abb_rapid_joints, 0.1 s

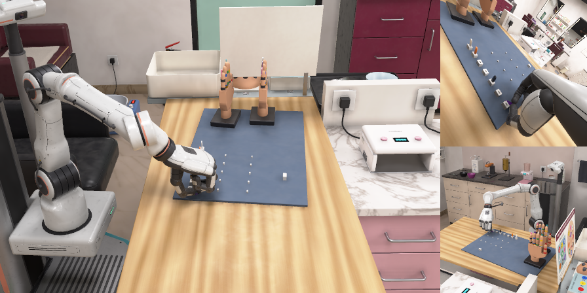R joints 36 2 96 16 78 -94, 556 -188 10, 3 2 -100, 90 44 4, 0, tips 24 54 154, 26 78 157, 9 61 96, -14 58 86, -30 58 78. Torso joints 163. Base. Camera 728 -1307 823, -8 86 -50, 100 8 -2
MoveAbsJ [35.7,2.1,96.1,15.5,78.0,-94.4], vmax, fine, tool0;
g_MoveTo 0.0;
Set_thumb [24.4,54.4,153.9];
Set_index [26.4,77.7,156.7];
Set_middle [9.2,61.4,95.6];
Set_ring [-14.0,57.8,85.6];
Set_little [-30.4,57.6,77.8];
Set_torso [163.3];
Set_base [0.0,0.0,0.0];

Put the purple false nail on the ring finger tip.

MoveAbsJ [35.4,2.3,94.5,14.7,79.1,-93.6], vmax, fine, tool0;
g_MoveTo 0.4;
Set_thumb [24.9,56.2,152.9];
Set_index [26.8,75.6,155.2];
Set_middle [9.2,61.9,93.3];
Set_ring [-14.0,58.4,82.8];
Set_little [-30.0,58.2,75.7];
Set_base [0.0,0.1,0.0];
